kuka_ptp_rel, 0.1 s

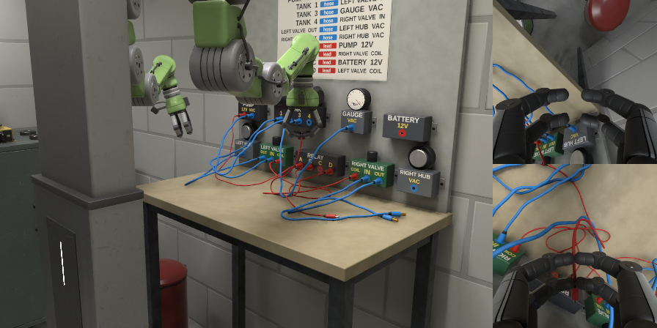R joints -20 4 60 48 123 144 14, 535 -34 178, 1 1 -100, -62 78 0, 0, tips 19 -8 131, 18 7 132, -18 8 130, -18 -8 131. L joints 42 5 49 54 66 -132 -120, 489 469 134, 22 -19 -96, 65 76 0, 14, tips 19 15 130, 18 -15 130, -18 -15 130, -18 15 130. Torso joints 821. Base. Camera -514 -889 395, 68 70 -21, 72 -69 0

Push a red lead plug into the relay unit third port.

R: PTP_REL {A1 -0.36, A2 1.26, A3 -6.01, A4 2.68, A5 2.61, A6 -3.93, A7 11.13}
R: GRIP(0.5)
R: SET_middle({middle_x 0.0, middle_y -1.0, middle_z -1.0})
R: SET_ring({ring_x 0.0, ring_y 1.0, ring_z -0.5})
